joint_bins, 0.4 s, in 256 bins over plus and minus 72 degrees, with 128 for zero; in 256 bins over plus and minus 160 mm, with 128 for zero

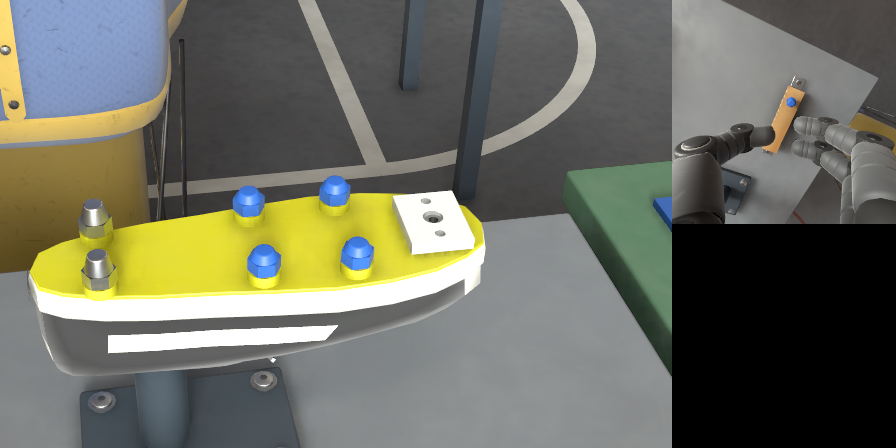R joints 138 25 -124 136 -52 22 -7, 512 -79 96, 0 1 -100, -93 -38 0, 20, tips 0 -22 159, 15 20 160, -15 20 160. Torso joints 549. Camera 1050 174 568, -77 16 -61, 17 99 4

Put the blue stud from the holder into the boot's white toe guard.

120 131 128 130 124 120 117 33 128 128 128 128 128 128 128 128 128 128
